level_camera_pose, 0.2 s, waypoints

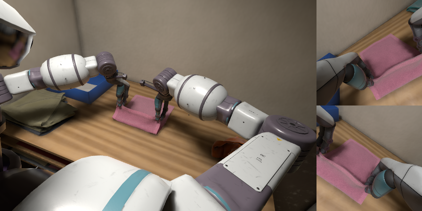R 54 600 737, -11 97 -21, 31 24 92, 0, tips 22 46 153, 30 62 155, 5 57 153. L -153 598 828, -6 97 -23, -38 -23 -90, 0, tips 23 -50 154, 32 -67 156, 5 -59 154. Base. Camera 683, 5 58 81, 100 -9 0
R513650434489597479531524592000t500500500i500500500m500500500 L462649457494597477462477410000t500500500i500500500m500500500 B500500500

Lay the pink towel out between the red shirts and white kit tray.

R515653437488597478531525592000t504535484i498475488m502493496 L463652460493597477463476410000t502463482i496526488m502510494
